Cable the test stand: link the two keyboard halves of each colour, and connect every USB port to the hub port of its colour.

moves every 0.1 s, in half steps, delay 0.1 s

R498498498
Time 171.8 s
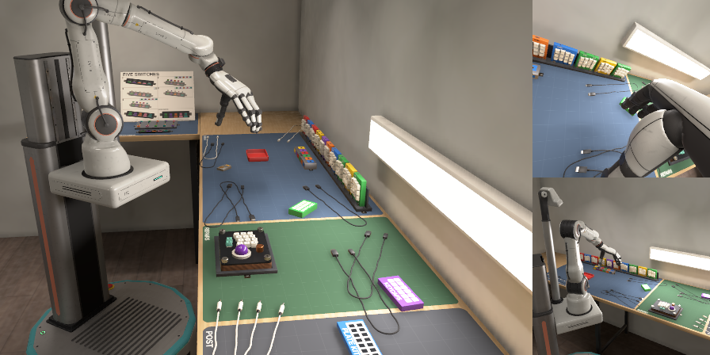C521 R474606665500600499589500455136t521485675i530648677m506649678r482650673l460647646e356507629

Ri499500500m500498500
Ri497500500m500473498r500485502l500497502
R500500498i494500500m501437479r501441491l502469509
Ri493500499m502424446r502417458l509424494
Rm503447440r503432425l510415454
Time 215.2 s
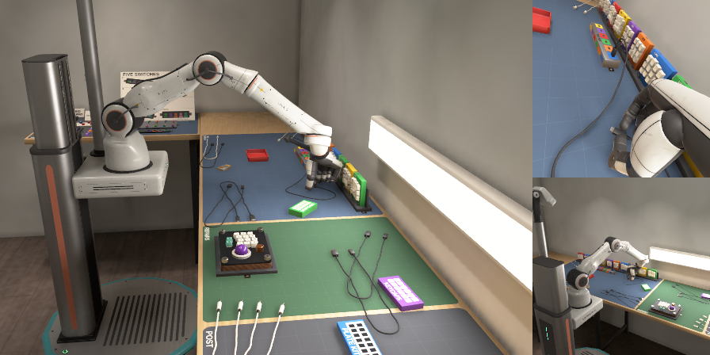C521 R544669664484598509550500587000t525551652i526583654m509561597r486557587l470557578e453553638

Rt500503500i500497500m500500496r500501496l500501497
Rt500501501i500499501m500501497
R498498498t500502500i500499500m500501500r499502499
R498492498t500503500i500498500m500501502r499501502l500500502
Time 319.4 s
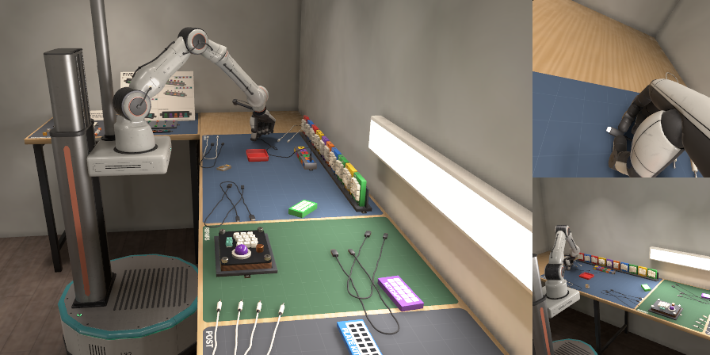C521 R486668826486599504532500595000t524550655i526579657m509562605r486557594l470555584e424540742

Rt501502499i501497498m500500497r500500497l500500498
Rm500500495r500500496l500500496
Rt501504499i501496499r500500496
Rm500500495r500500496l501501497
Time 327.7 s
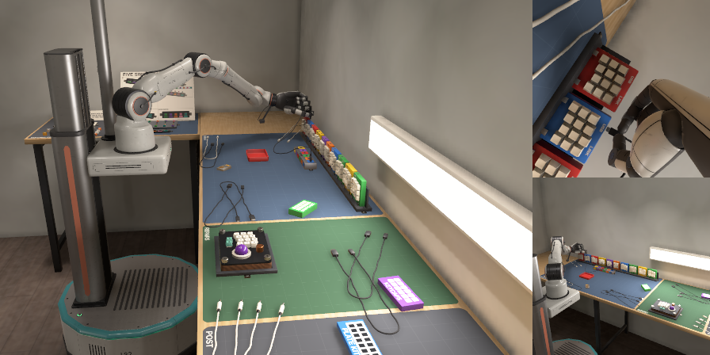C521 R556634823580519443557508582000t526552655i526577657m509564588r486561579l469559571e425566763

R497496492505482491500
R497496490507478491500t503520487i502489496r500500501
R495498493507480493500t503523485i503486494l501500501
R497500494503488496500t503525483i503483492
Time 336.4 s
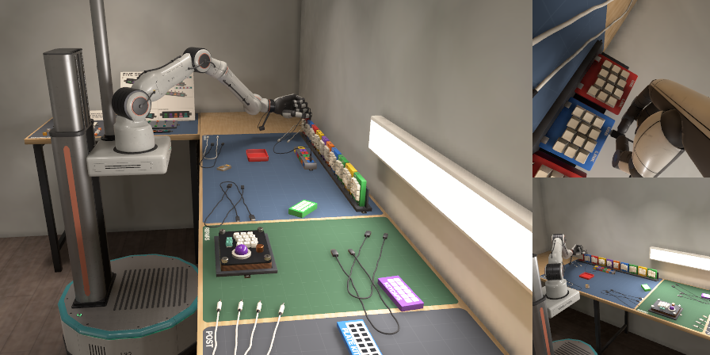C521 R555636824589515457543500590000t520552656i526577657m509564589r486561579l468560572e425561760

R497512492
R499512492500504504500
R499510494502508504500
R499510494504510503500
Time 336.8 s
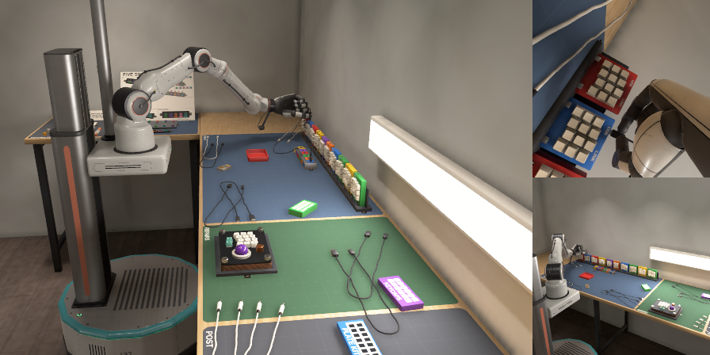C521 R555636823588516456544500590000t520552656i526577657m509564589r486561579l468560572e425560760

R499512494505512505500
R499512494505512505500
R499512494502510504500
R499514494
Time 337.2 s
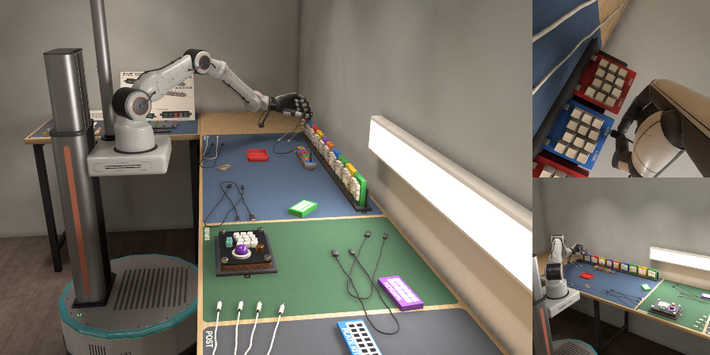C521 R555636823584521450552498586000t520552656i526576656m509564589r486561579l468560572e425563761

R497518494500502502500
R497520494
R497522494
R497524492
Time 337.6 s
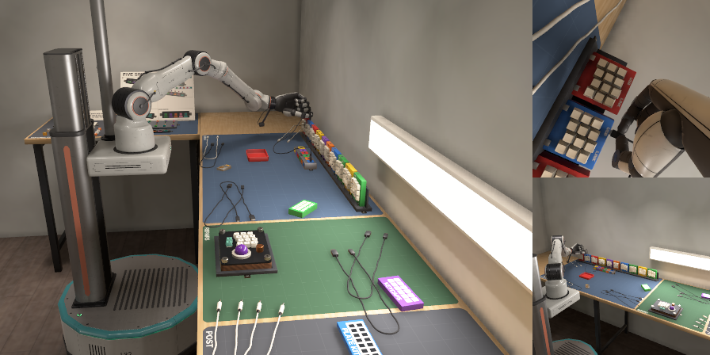C521 R555636823583522448554497584000t520552656i526576656m509564589r486561579l468560572e425564762

R497526492
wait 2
R497524494
R497522494
R499522494499506504500
R499522494499510506500
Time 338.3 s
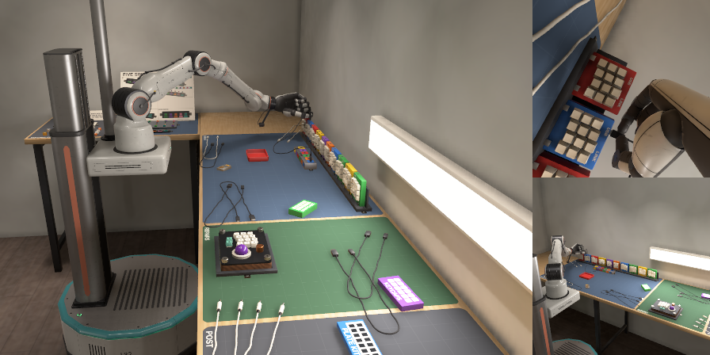C521 R555636823582522447554497584000t520552656i526576656m509564589r486561579l468560572e425564762

hold
R497526494
R497528494
R497530494
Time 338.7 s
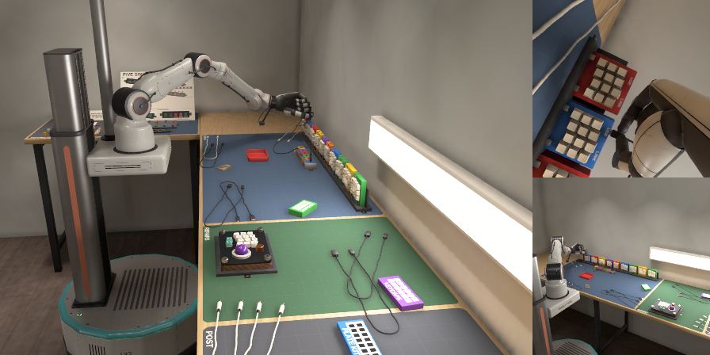C521 R555636823580523444558498582000t520552656i526576656m509564589r486561579l468560572e425567763

R497532494
R497532492
R497532492
hold
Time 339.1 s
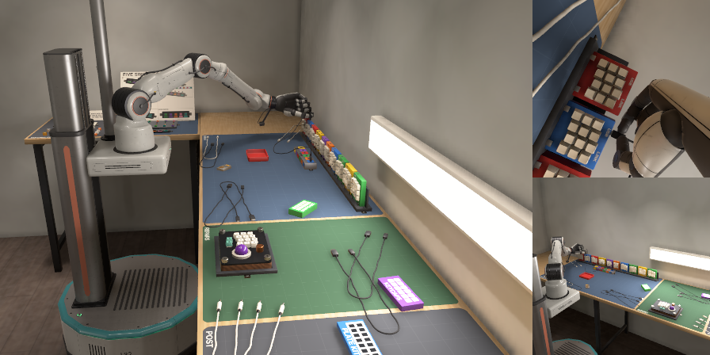C521 R555637823580523444557498582000t519552656i526576656m509564589r486561579l468560572e425567763

hold
R497528492
R497524492
R497524494500504502500
R497524494500510502500
R497524494500512502500
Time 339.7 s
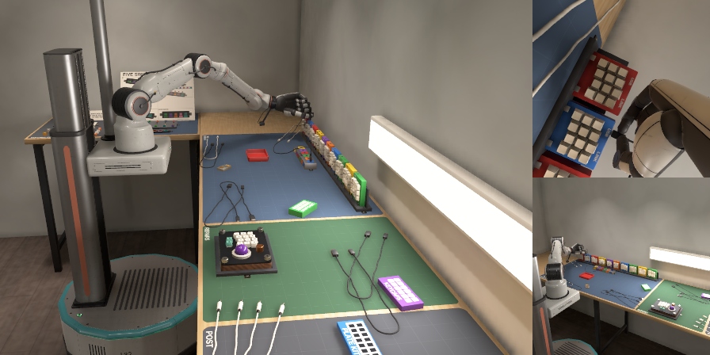C521 R555637823579523444558498581000t519552656i526576656m509564589r486561579l468560572e425568763

R497526494500510500500
hold
R495528495498502502500
R495530495
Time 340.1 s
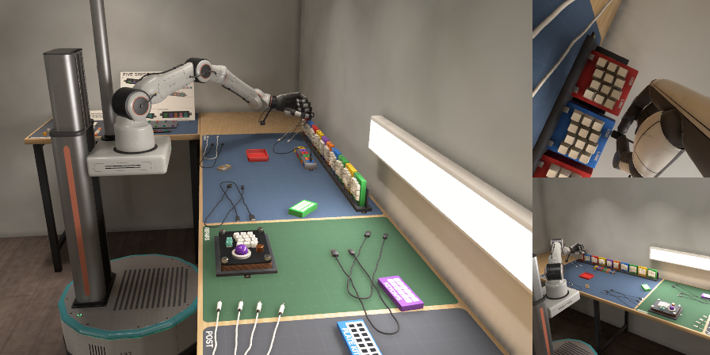C521 R555637823575523438564497577000t519552656i526576656m509564589r486561579l468560572e425572765

R495532495
R495534493
R497534492
Rt511531480i506473482
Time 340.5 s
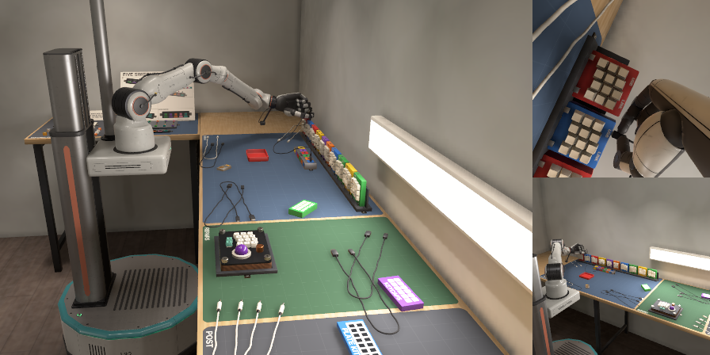C521 R555637823575523438564498577000t518552656i526576656m509564589r486561579l468560572e425573766

hold
hold
R495518493
R495510493
R497502492
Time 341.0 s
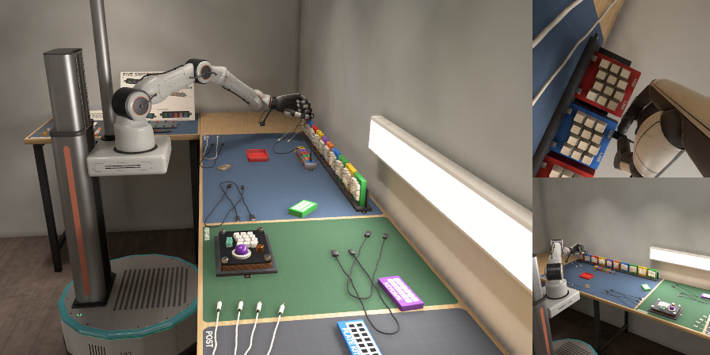C521 R555638823575523438564498577000t517552656i527576656m509564589r486561579l468560572e425573766

R497496492
R497494492
R497492494
hold
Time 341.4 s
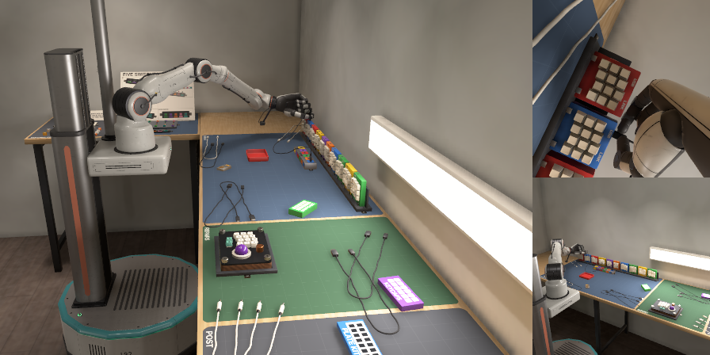C521 R555638823575523438564498577000t518552656i527576656m509564589r486561579l468560572e425572765

hold
R498494496t506517491i503485492
R500498498t499500500i500499500
Rt500499500i500501500
Rt500499500i500502500
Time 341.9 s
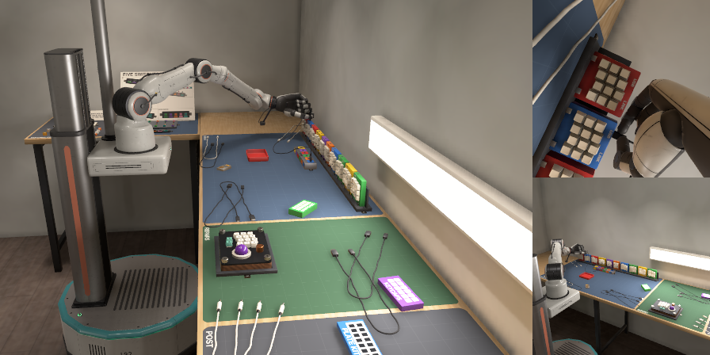C521 R555638823575523438564498577000t518551656i526576656m509564589r486561579l468560572e425573766

Rt501498500i500503500
Rt501497500i500503500
R492496503t503494499i499507500m500498506r500498505l501498505
R485494508t504497499m500497510l500498504
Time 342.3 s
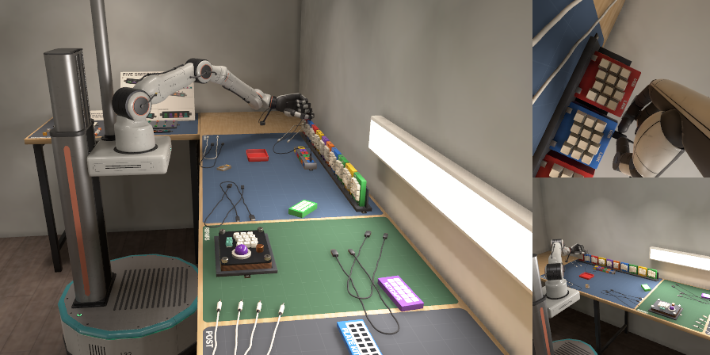C521 R555638823575523438564499577001t518549656i526579656m509564589r486561579l468560572e425573765

R478488515t504499499i499505501m499499512r500497509l501497508
R472482520t503502500m499500509r500499506l501499505
R461470529m500500503r500500505l501500504
R457462529m500500503r500500503l501500502
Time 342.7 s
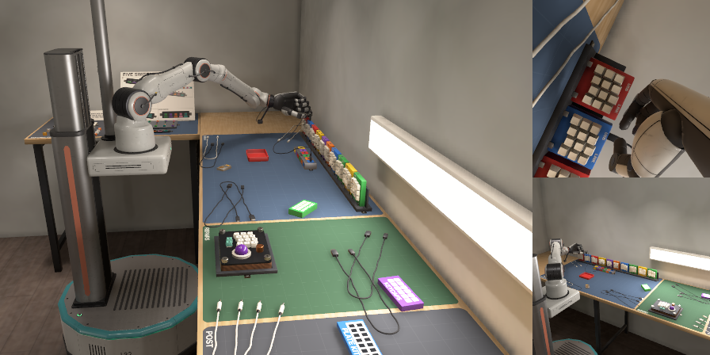C521 R551636826575523438564498577006t523547655i525586657m509562601r486558588l469556580e423571767

R472472520m500500503r500500503l500500502
R491488505l500500502
R500500496r500499502l500500502
Rm500501501
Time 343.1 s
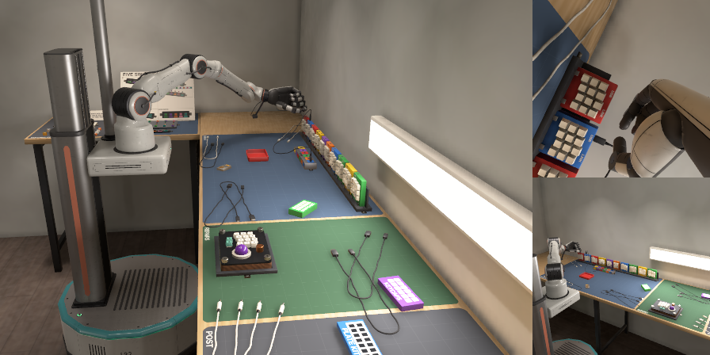C521 R546631831575523438564499577004t524548655i525586657m509561605r486558592l469556582e420568768

R496494497t501498500i500502500r500499501l501499501
R489482495504502501500l501499501
R479468495508504503500
R467464494517510506500
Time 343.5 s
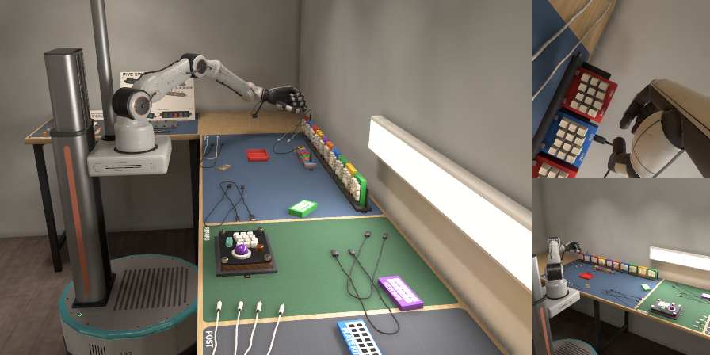C521 R545630831574524438564498576007t524546655i525588657m509562606r486557593l470555584e419567768

R459472493525516509500
R457478493531518510500
R455482491532518512500
R452486490532520512500
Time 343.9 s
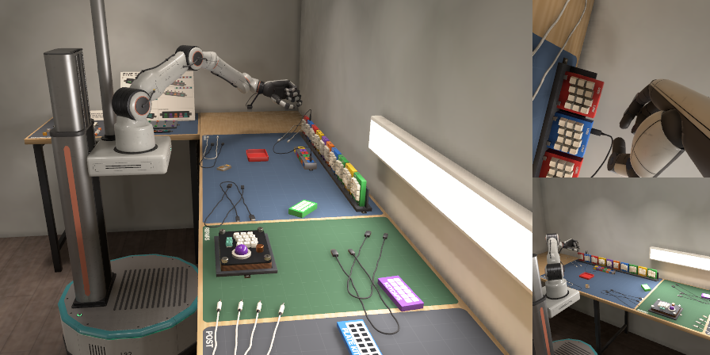C521 R537625830567539437571489569008t524546655i525588657m509562606r486557594l470555584e415558766

R452488490530520512500
R453490492530520512500
R450490490530520512500
R450492490530518512500
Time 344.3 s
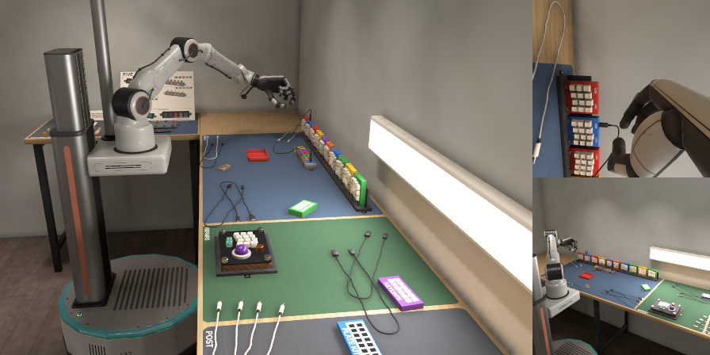C521 R526623828555559441581481555008t524546655i525588657m509562606r486557594l470555584e411550764

R450492490531518510500
R450494490532520512500
R450494490530520512500
R450494490530518512500
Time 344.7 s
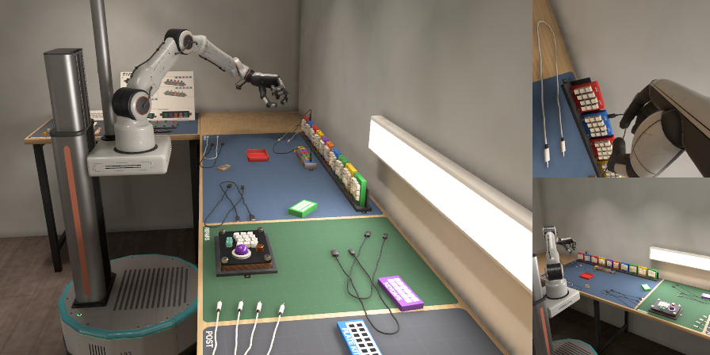C521 R515623827542576451589476539008t524546655i525588657m509562606r486557594l470555584e407541760

R450496490530518512500
R448494490530520512500
R450496490530520512500
R450496490532518512500
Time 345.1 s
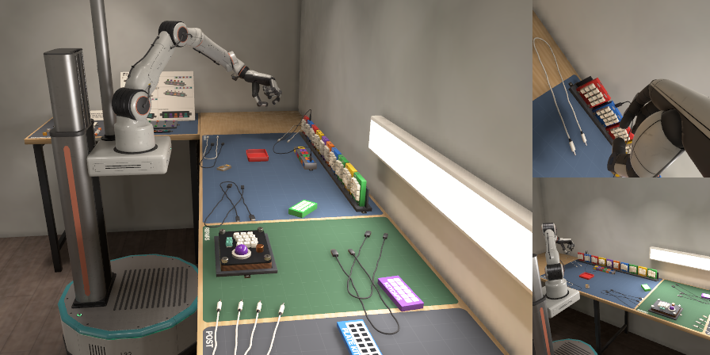C521 R504623826530589465595477521008t524546655i525588657m509562606r486557594l470555584e402533754

R450498488532518514500
R448498488530518514500
R450498490530518512500
R450498490530518512500
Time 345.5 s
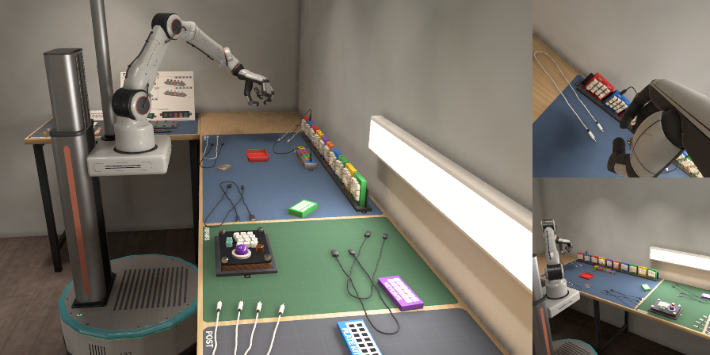C521 R493623825518597484598483504008t524546655i525588657m509562606r486557594l470555584e398526747

R450498488530518512500
R450498488530518512500
R452498490530518512500
R453500492526514511500
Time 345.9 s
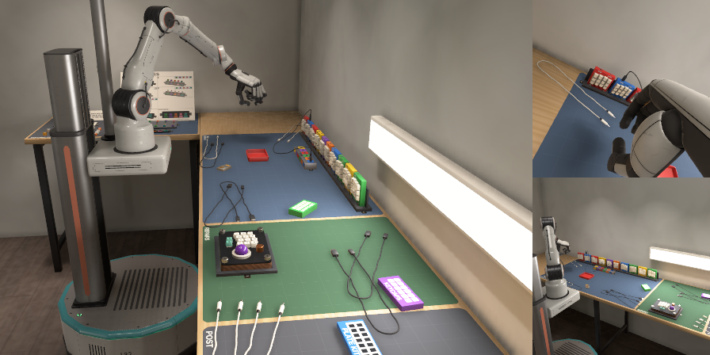C521 R481624825509599506599492487008t524546655i525588657m509562606r486557594l470555584e393519739

R457500491519510508500
R473498493509506505500
hold
R500500498
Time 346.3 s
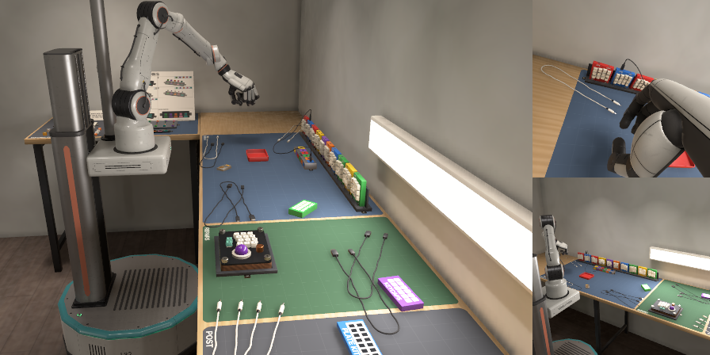C521 R473624824505598520598500478008t524546655i525588657m509562606r486557594l470555584e388515733

hold
hold
hold
B500498500
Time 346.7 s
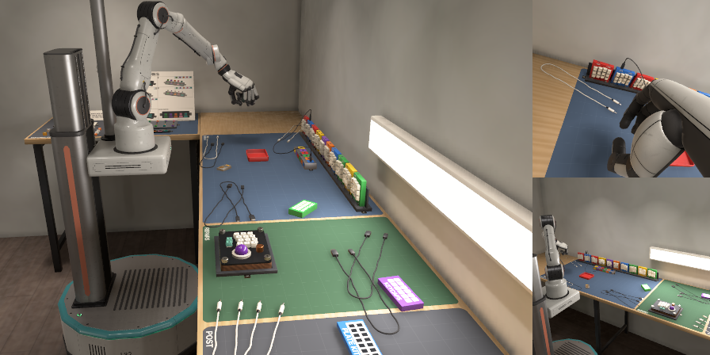C521 R473624824504598519598500478008t524546655i525588657m509562606r486557594l470555584e389515734

B500492500
B500482500
B500472500
B500462500
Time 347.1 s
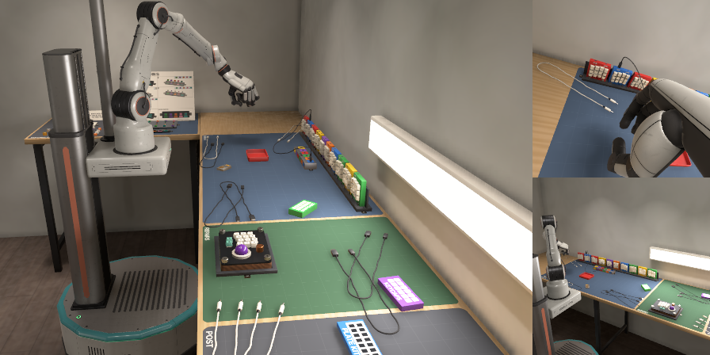C521 R473624819504598519598500478008t524546655i525588657m509562606r486557594l470555584e389515730

B499455500
B499448501
B499443501
B500438500
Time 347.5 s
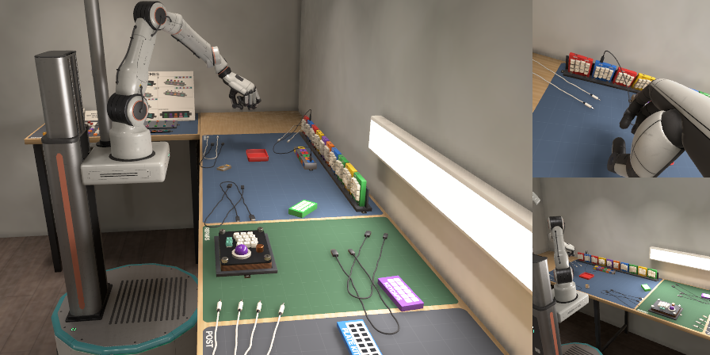C521 R475624799504598519598500478008t524546655i525588657m509562606r486557594l470555584e391515711

B500434500
B499433501
B499432501
B499432500
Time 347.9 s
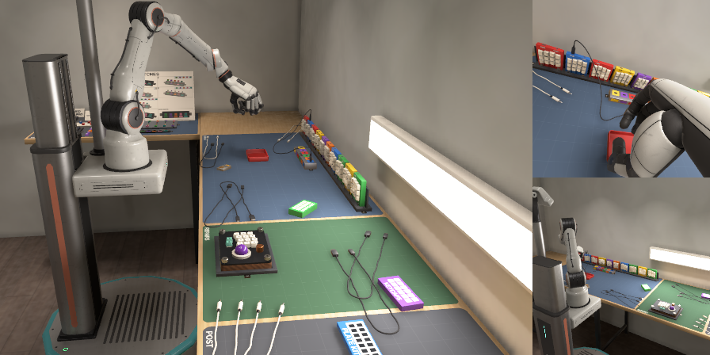C521 R479624770504598519598500478008t524546655i525588657m509562606r486557594l470555584e394515683

B500435500
B500438500
B500443501
B499449501
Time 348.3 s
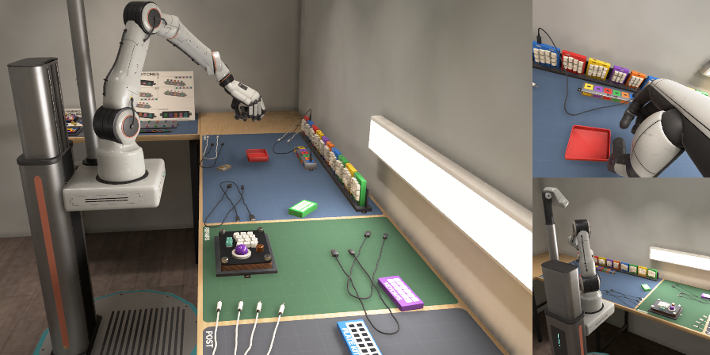C521 R482624742504598519598500478008t524546655i525588657m509562606r486557594l470555584e398515654

B499456500
B499464500
B500472500
B500481500
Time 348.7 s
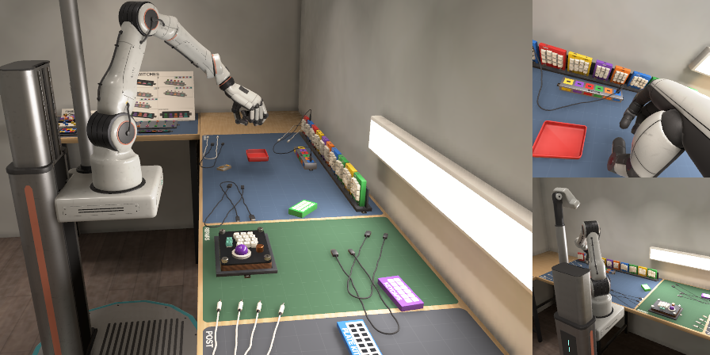C521 R484624724504598520598500479008t524546655i525588657m509562606r486557594l470555584e400516635

B500491500
hold
hold
hold
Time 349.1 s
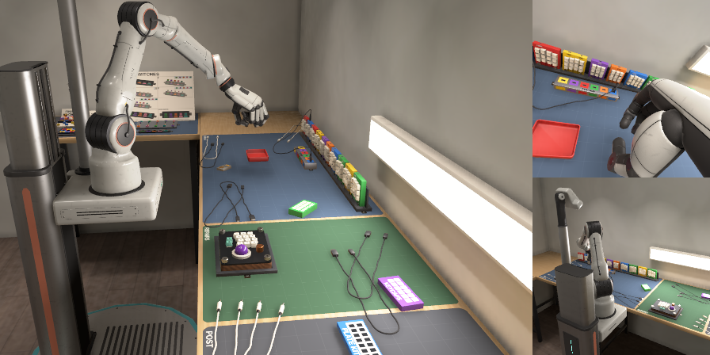C521 R484624721504598519598500479008t524546655i525588657m509562606r486557594l470555584e400515630

hold
R508496479500502500500
R515494460500504500500
R525492439502502496500
